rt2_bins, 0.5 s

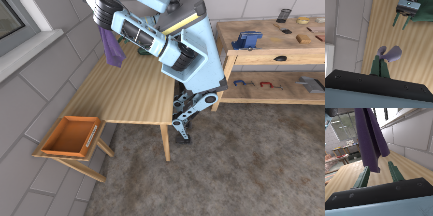R 549 -249 996, 20 98 -7, 98 -20 0, 53. L 568 -64 1235, 33 -26 -91, -94 0 -34, 2. Base. Camera 49 820 1481, 14 -62 -77, -99 -12 -8

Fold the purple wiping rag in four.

0 128 128 128 128 128 128 133 128 128 128 128 128 128 255 128 128 128
